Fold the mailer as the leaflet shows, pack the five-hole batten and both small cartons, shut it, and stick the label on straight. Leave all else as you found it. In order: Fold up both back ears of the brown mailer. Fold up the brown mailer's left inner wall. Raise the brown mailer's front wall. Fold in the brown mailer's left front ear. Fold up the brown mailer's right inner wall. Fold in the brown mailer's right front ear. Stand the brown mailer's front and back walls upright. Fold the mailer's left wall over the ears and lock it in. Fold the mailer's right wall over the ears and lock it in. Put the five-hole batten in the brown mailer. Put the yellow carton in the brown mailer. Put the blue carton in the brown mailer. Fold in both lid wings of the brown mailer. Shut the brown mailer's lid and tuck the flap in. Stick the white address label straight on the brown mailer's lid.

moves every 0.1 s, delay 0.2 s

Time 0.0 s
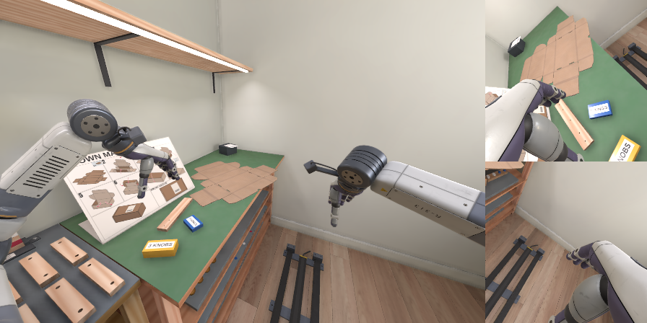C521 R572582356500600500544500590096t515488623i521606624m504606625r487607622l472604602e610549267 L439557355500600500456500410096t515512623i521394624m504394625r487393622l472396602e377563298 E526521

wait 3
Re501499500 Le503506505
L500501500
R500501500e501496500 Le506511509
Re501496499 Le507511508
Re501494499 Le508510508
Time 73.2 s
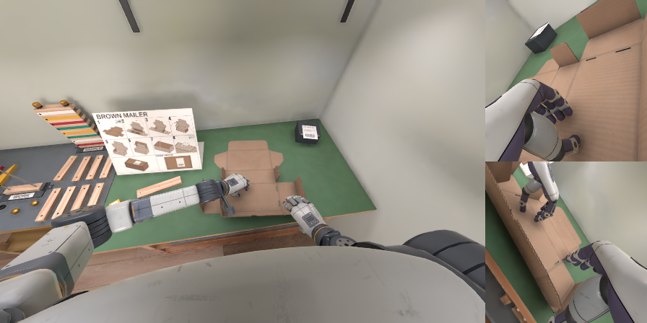C554 R547651296507594534451473583096t515488623i520602625m504605625r488605622l472602603e631584235 L498670330516598513425521438030t515476624i521431625m504430626r488430622l472428609e400606276 E491554

R500501502501499500500t500511501i500489500m500488500r500488500l500490505
R499502502t500511501i500490500m500488500l500489505
R500504502503498501500t500513501i500492499m500488500r500489500l500489504
R499505503504497502500i500491499m500488500r500489500l500488502
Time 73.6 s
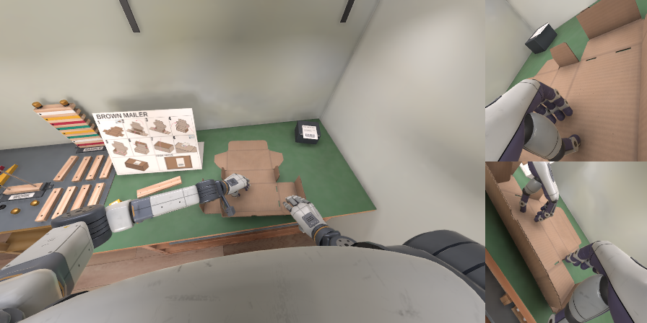C554 R547651296507594535451473583094t515490624i521599626m504601625r488602622l472598606e631584235 L498670330516598513425521438030t515475624i521431625m504430626r488430622l472428609e400606276 E491554

R500505503505496502500t500506499i500488500m500488500r500489500l500488500
R499505504505496502500t500509499i500488500m500488500r500489500l500490499
R500506503504497502500t500510500i500488500m500488500r500488500l500491500
R500507504504497502500t500510500i500489500m500488500r500488500l500495500
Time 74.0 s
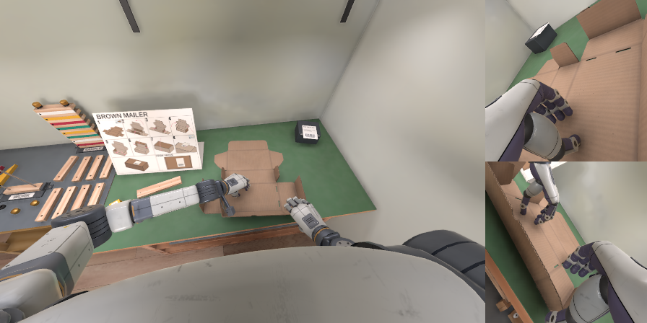C554 R547652297504592540448468579065t515504625i521585625m504585625r488586622l473581610e631583234 L498670330516598513425521438030t515475624i521431625m504430626r488430622l472428609e400606276 E491554

R500509505504497502500t500511500i500495500m500495500r500495500l500496500
R500511506504498502500t500510500i500496500m500496500r500495500e497505498
R501512507503499502500t500506499i500495499m500497499e496507498
R501512508503499501500t500501500i500499500m500499500
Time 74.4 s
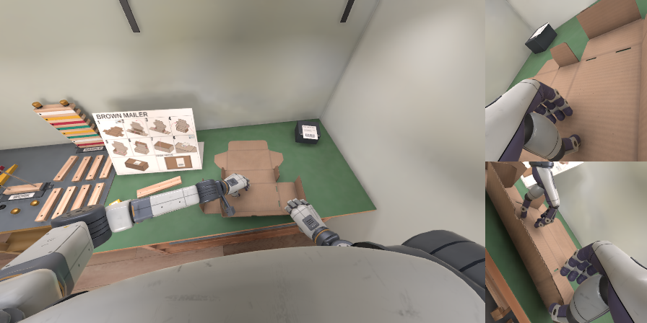C554 R547655299500589545446462575039t515517625i521571625m504571625r488573622l472573609e630584232 L498670330516598513425521438030t515475624i521431625m504430626r488430622l472428609e400606276 E491554

R501512507503499501500t500508498i500496499m500498499
R502512507502499502500t500500501i500501500m500500501
R503512507501499503500t500506499i500497500m500498500 Lt498509501
R504511508500498504500t500498501i500502501m500501501
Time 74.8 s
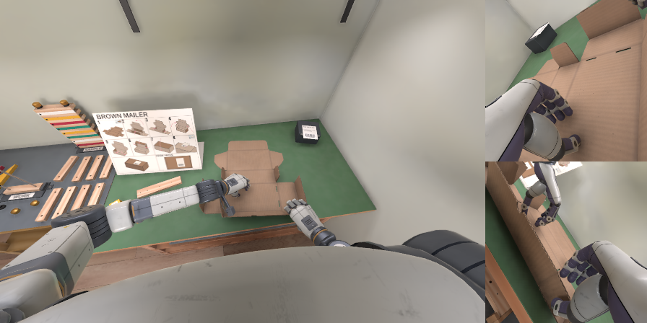C554 R547659301497587549445458572030t515524624i521568625m504569625r488570622l472572609e629587231 L498670330516598513425521438030t515475624i521431625m504430626r488430622l472428609e400606276 E491554

R504509507499497505500t500499500m500501500
R506508507497496506500
R506507507496495507500
R507508508496495507500
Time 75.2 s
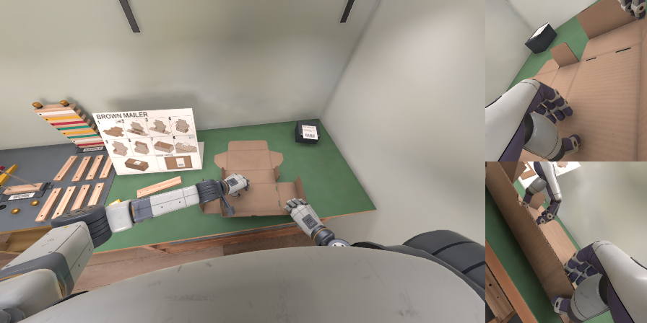C554 R548663303492586550446454570028t515525624i521568625m504569625r488570622l472572609e628588231 L498670330516598513425521438030t515475624i521431625m504430626r488430622l472428609e400606276 E491554

R506507508496495507500
R505506508496494505500
R503502510496492501500
R501499513496490496500
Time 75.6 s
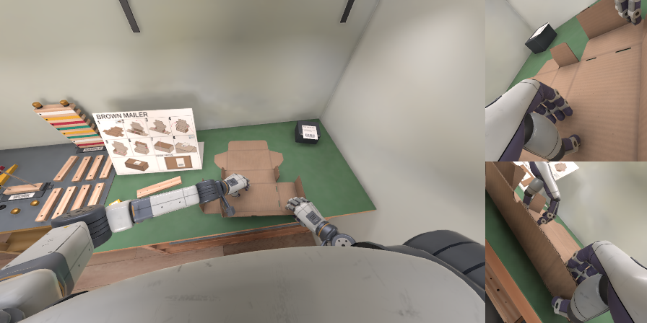C554 R550666306480587544445453569030t515524624i521569626m504569625r488570622l472572609e630586234 L498670330516598513425521437030t515475624i521431625m504430626r488430622l472428609e400606276 E491554

R497496516497488492500
R493494517499486489500
R489493517501484489500
R487493516503483489500 Lt499510501
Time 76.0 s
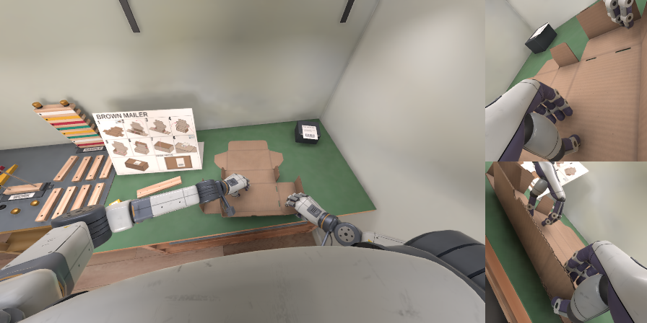C554 R551666310478590537435458564030t515524624i521569626m504569625r488570622l472572609e632583240 L498670330516598513425521437030t515475624i521431625m504430626r488430622l472428609e400606276 E491554

R485493514505482490500
R483494512506482491500t500503500
R481496509505481493500t500504500
R479497507504481494500
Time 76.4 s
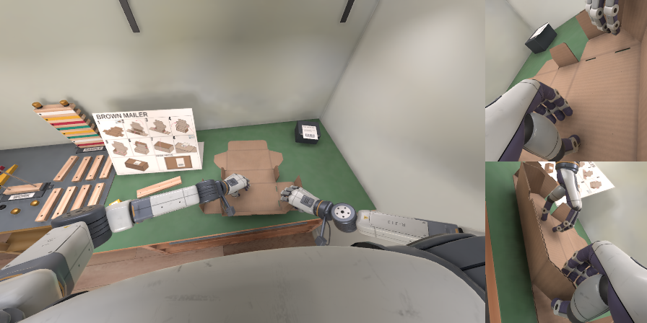C554 R547664315484592536417467546032t515522624i521569626m504569625r488570622l472572609e633579255 L498670330516598513425521438030t515475624i521431625m504430626r488430622l472428609e400606276 E491554

R478498504503481494500 Lt500509501
R477499502502482495500t501503500
R476501498501482496500
R476504495500484496500t501503499
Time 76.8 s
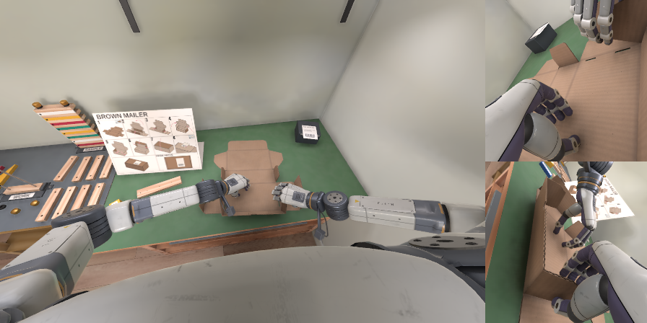C554 R539662317483591538406473522030t514524625i521569626m504569625r488570622l472572609e631577269 L498670330516598513425521438030t515476624i521431625m504430626r488430622l472428609e400606276 E491554

R478506491499486496500t500503499
R480508488497488495500
R484509485496491496500
R488509485496494497500 Lt500508502
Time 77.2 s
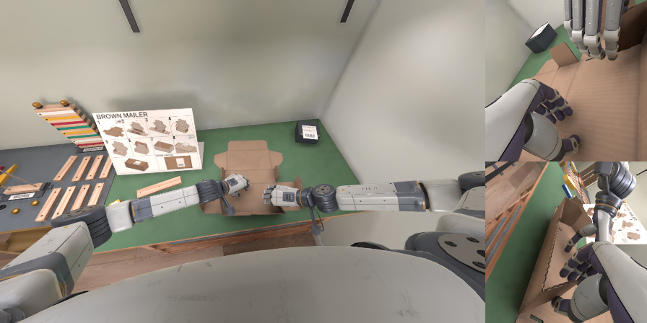C554 R530663315480592535402479500029t515525624i521569626m504569625r488570622l472572609e626574284 L498670330516598513425521438030t515476624i521431625m504430626r488430622l472428609e400606276 E491554

R492507489496497498500
R496502496t501501500
R502495504499501501500
R508488512499502502500
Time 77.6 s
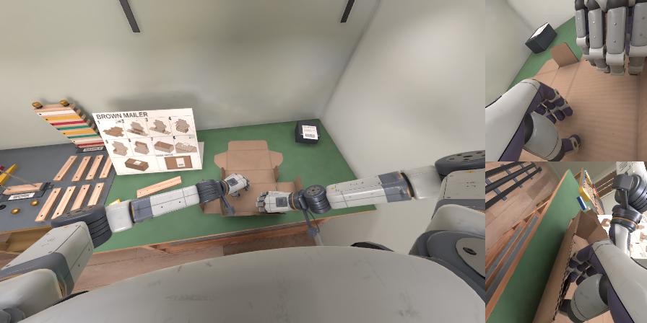C554 R525666309481594528402483492029t514526624i521569626m504569625r488570622l472572609e620573293 L498670330516598513425521438030t515475624i521431625m504430626r488430622l472428609e400606276 E491554

R516480515498502501500t501500500 Lt500508501
R522474512496501501500
R523470505495501501500t501499500
R520468497494501501500t500499500
